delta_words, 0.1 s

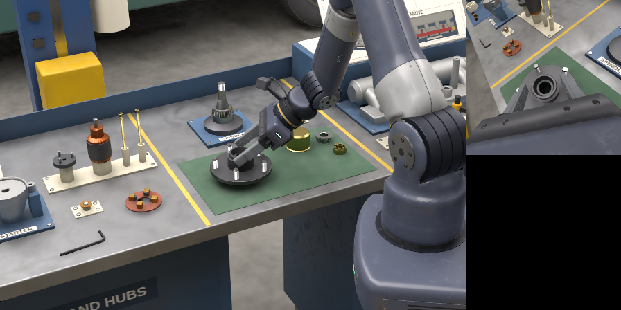R -16 846 1453, -76 65 3, 4 0 100, 68. Base. Camera 910, -2 51 86, 100 4 0

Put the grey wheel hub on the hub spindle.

R down 15 tipaway 0 B500500500
